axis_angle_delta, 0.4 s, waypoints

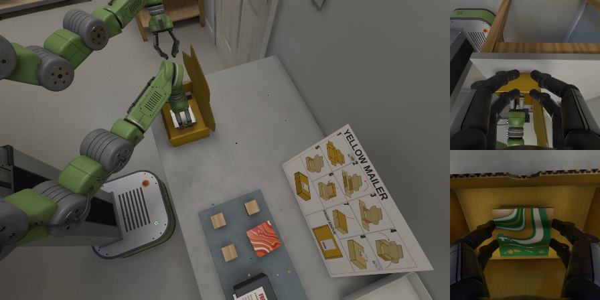R 480 162 29, 0 0 -100, 2 100 0, 84, tips 18 -53 148, 18 48 147, -18 48 147, -18 -52 147. L 513 415 113, -1 -57 -82, 100 -2 0, 16, tips 18 16 146, 18 -16 146, -18 -16 147, -18 16 147. Base. Camera 447 -361 885, 16 34 -93, 93 -36 3

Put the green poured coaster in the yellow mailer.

right position: 0.0 0.0 0.0; rotation: 0.55 -0.82 -0.13 0.1; gripper: 8.9; thumb: 0.0 -0.2 0.0; index: 0.0 0.3 0.0; middle: 0.0 0.3 0.0; ring: 0.0 -0.2 0.0
left position: 0.0 0.0 0.0; gripper: 1.6; thumb: 0.0 0.0 0.0; index: 0.0 0.1 0.0; middle: 0.0 0.0 0.0; ring: 0.0 0.1 -0.1
base: 0.0 0.0 0.0
